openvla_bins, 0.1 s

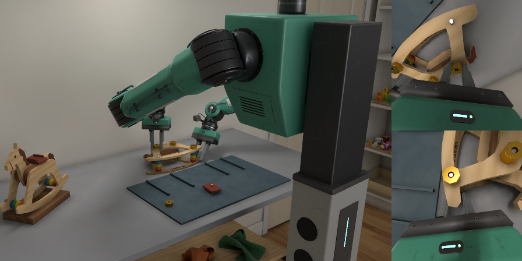R 11 112 1791, -34 93 -17, -82 -20 55, 27. L -159 61 1737, -2 95 31, -99 -6 11, 25. Base. Camera 673, 2 -95 -31

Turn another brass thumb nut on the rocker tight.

128 128 128 128 128 128 62 128 128 128 127 170 141 38 128 128 128
